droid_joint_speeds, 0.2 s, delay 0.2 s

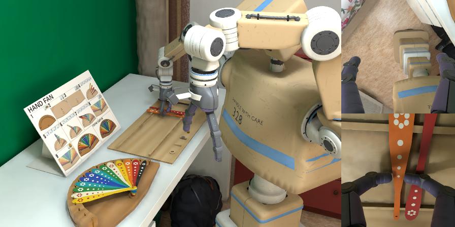R joints 61 107 -114 70 -40 25 -158, 33 -732 740, 0 0 -100, -76 -65 0, 17, tips 0 -17 130, 0 16 130. L joints 165 0 -145 83 -52 77 -107, 373 168 1168, 0 0 -100, 0 -100 0, 126, tips 0 75 146, 0 -74 147. Torso joints 434. Base. Camera 815 900 1678, -39 -80 -46, -90 44 0

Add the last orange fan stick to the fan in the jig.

[0.00, 0.01, 0.00, 0.03, 0.00, -0.02, 0.01, 0.92, 0.000, -0.006, -0.004, 0.000, -0.008, -0.012, 0.00, 0.00, 0.00, 0.00, 0.00, 0.00, 0.00, 0.00, 0.000, 0.000, 0.000, 0.000, 0.000, 0.000, 0.000, 0.000, 0.000, 0.00]
